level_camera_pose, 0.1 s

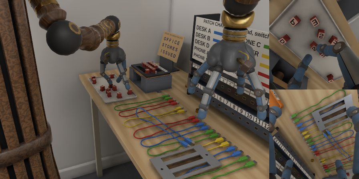R 259 333 647, 0 100 0, -69 0 73, 195, tips 0 -110 179, 109 0 179, 0 109 179, -109 0 179. L -105 489 1176, 1 100 1, -86 1 -50, 22, tips 0 21 179, 146 0 157, 0 -21 179, -145 0 158. Camera 550, 0 42 91, 100 0 0
R565583412500600500431500573195t500500500i500500500m500500500r500500500 L474622544501600501414501450022t500500500i500500500m500500500r500500500

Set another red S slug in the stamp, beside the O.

L474623544501600501414501449022m500499500r500500501
